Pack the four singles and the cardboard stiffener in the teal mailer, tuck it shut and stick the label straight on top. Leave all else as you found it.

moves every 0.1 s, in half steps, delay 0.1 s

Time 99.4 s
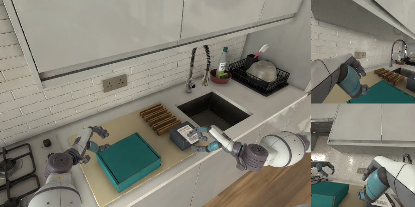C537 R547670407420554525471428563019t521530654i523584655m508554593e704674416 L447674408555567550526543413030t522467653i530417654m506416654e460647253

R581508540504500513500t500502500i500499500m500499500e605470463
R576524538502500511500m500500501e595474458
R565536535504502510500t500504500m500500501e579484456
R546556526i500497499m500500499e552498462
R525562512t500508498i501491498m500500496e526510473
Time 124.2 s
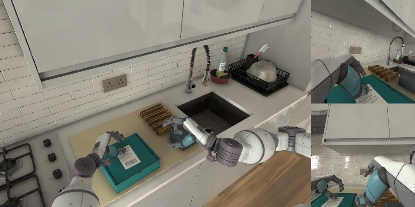C537 R517659405421556524476435572046t521513653i522603655m509555593e667680419 L464685412557565549529540413030t523467653i530417654m506416654e461650252

hold
Lt495502501
Lt494504501
Lt493504501
Lt492505501
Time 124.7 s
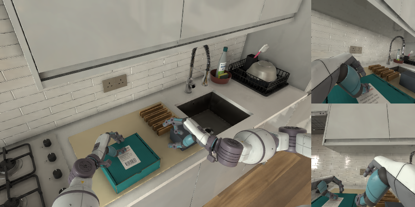C537 R517659404421556524476435572046t521513653i522603655m509555593e667680419 L464685412557565550530540413027t526465653i530417654m506416654e461651253

Lt491505501
L501508501t490506501
L500494497
L496476493t489508500i500498500m500499500
L486458483t491513500i500495500m500495500
L477448469t497513499i500492500m500492500
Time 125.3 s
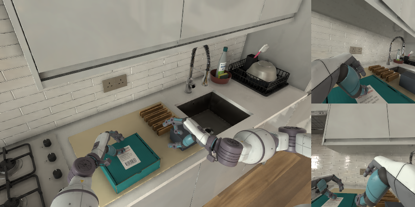C537 R517659405421556524476435572046t521513653i522603655m509555593e667680420 L463682412557566550530540413034t516470654i530416654m506416654e461650252

L462446451t505509500i500490500m500490500
L451450436t506507500i500489500m500489500
L440450427t505507500i500489500m500489500
L436452425t502506500i500492500m500492500
L439454428t501504500
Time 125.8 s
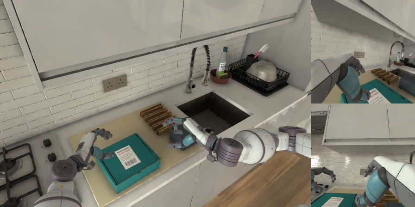C537 R517659404421556524476435572046t521513653i522603655m509555593e667680420 L452669397556566550530540414064t520484653i530400655m506400654e460640241

L444456434
L457464447
L469476463
L485490481
hold
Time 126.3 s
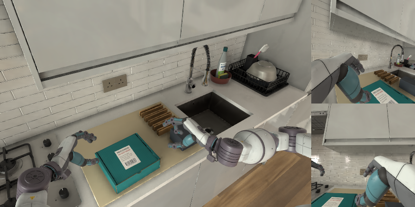C537 R517659404421556524476435572046t521513653i522603655m509555593e667680420 L441660384557565550530540414069t521487653i530397654m506397654e461630232

hold
L499500501
hold
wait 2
R501498499
R503498497
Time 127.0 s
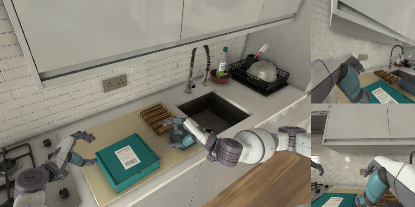C537 R517659404421556524476435572046t521513653i522603655m509555593e667680420 L440660384557565550530540413069t521487653i530397654m506397654e461630232

hold
hold
hold
hold
hold
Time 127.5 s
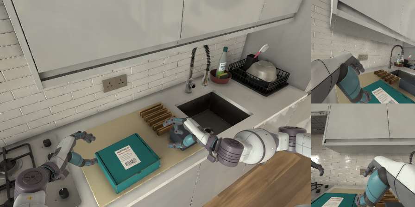C537 R518659404421556524476435572046t521513653i522603655m509555593e667680420 L440660384557565550530540413069t521487653i530397654m506397654e461630232

hold
hold
hold
hold
hold
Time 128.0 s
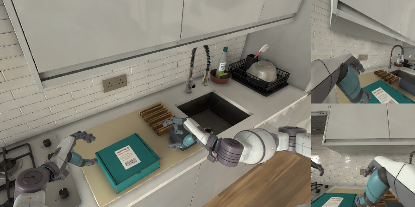C537 R518659404421556524476435572046t521513653i522603655m509555593e667680420 L440660384557565550530540413069t521487653i530397654m506397654e461630232

done
